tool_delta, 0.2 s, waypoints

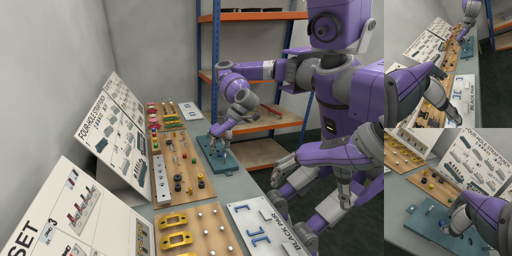R 98 433 662, 0 100 0, -97 0 -23, 15, tips 15 26 124, 15 67 125, 7 44 63, -11 42 57. L 227 292 295, 0 100 1, 75 1 -66, 96, tips 15 12 123, 21 -106 124, 4 -106 125, -13 -107 122. Base. Camera 478, -1 45 89, 100 3 0

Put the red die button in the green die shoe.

R492523478500500502499t500500500i500500500m500499508r500499504 B500500500
